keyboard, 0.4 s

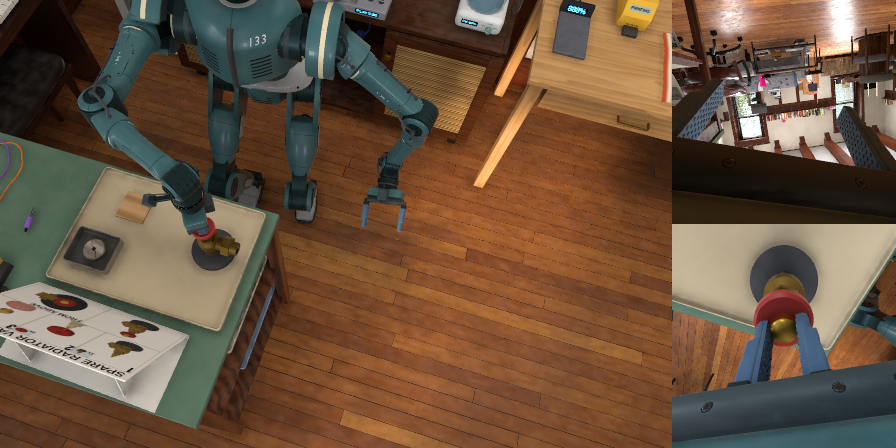R -285 1144 500, -1 100 0, -29 0 96, 23. L 194 1546 678, -14 35 -93, 91 -33 -26, 109. Base. Camera 2121, 3 91 40, 100 -3 0

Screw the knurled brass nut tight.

R> e36 x10
